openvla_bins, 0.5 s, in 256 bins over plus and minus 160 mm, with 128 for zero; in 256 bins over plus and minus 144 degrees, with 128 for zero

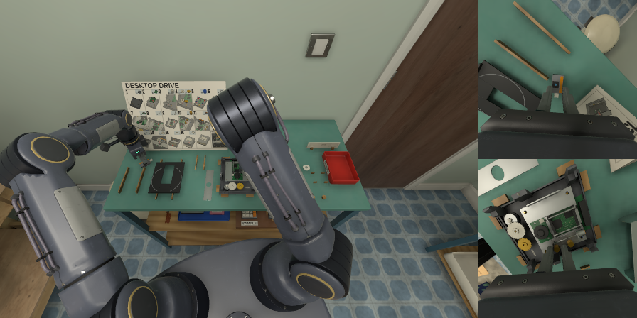R 39 51 805, 0 57 82, 29 -78 55, 16. L -411 -2 839, -1 58 81, -57 -67 48, 19. Base. Head -15 54. Camera 722, 0 -58 -81

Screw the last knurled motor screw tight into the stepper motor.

128 128 128 128 109 101 37 128 128 128 128 128 128 45 128 128 128 128 128
